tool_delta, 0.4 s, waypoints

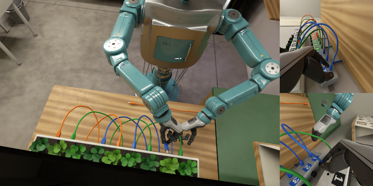R 131 686 119, -20 82 -55, 98 17 -10, 0, tips 15 38 124, 16 56 126, 7 45 63. L 246 806 135, -2 68 -74, 100 1 -2, 8, tips 15 -30 124, 15 -64 126, 6 -44 74. Base. Camera 975, 3 90 44, 100 -3 0

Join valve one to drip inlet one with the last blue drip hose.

R500499501483515512500t501507498i501493498m500500501 L493556458477512476499t500500500i500500500m500500500 B500499500
